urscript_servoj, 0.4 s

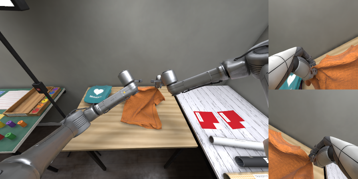R joints 95 56 -120 107 30 -47 116, 736 -203 190, 16 2 -99, 98 -10 15, 0, tips 19 53 131, 27 60 136, 6 55 134, -11 53 132. L joints 52 16 -46 91 8 -90 66, 741 27 187, 15 -1 -99, -98 -15 -15, 0, tips 18 -45 133, 24 -61 136, 7 -60 135, -11 -54 132. Torso joints 747. Base. Camera 142 -4 675, 76 -2 -65, -3 -100 0
servoj([1.6651, 0.9745, -2.1010, 1.8629, 0.5293, -0.8238, 2.0190]) # right
rq_move(255) # right
set_thumb([0.019, 0.053, 0.131]) # right
set_index([0.027, 0.060, 0.136]) # right
set_middle([0.006, 0.055, 0.134]) # right
set_ring([-0.011, 0.053, 0.132]) # right
servoj([0.8991, 0.2810, -0.8026, 1.5920, 0.1472, -1.5786, 1.1583]) # left
rq_move(255) # left
set_thumb([0.018, -0.045, 0.133]) # left
set_index([0.024, -0.061, 0.136]) # left
set_middle([0.007, -0.060, 0.135]) # left
set_ring([-0.011, -0.054, 0.132]) # left
set_torso([0.747])
set_base([0.000, 0.000, 0.0000])

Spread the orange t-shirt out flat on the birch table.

servoj([1.7519, 1.1067, -2.0915, 2.0450, 0.5062, -0.8664, 2.0120]) # right
rq_move(254) # right
set_thumb([0.020, 0.065, 0.125]) # right
set_index([0.022, 0.045, 0.130]) # right
set_middle([0.006, 0.053, 0.132]) # right
servoj([0.9045, 0.3138, -0.7581, 1.8076, 0.1704, -1.7029, 1.1198]) # left
set_thumb([0.019, -0.062, 0.126]) # left
set_index([0.022, -0.048, 0.130]) # left
set_middle([0.006, -0.055, 0.132]) # left
set_ring([-0.011, -0.055, 0.132]) # left
